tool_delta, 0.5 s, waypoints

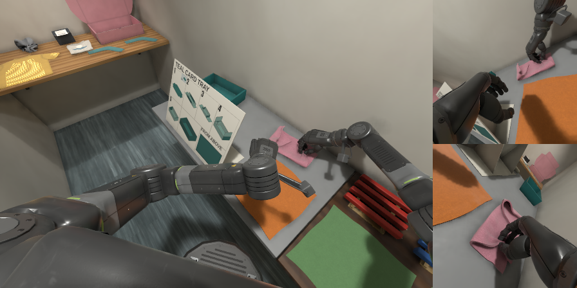R 380 621 436, 1 99 10, -80 -6 60, 0, tips 18 41 123, 26 57 125, 3 55 124, -13 51 122, -27 53 109. L 150 489 307, 3 96 28, -38 27 -88, 40, tips 15 -19 124, 21 -74 125, 4 -75 125, -13 -75 121, -27 -76 109. Base. Head 14 52. Camera 1442, 0 79 61, 100 0 0

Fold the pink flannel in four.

R504497485499501504500t501529485i494482492m501492496r500499500l500499500 L500500500500500500499t500500500i500500500m500500500r500500500l500500500 B500500500
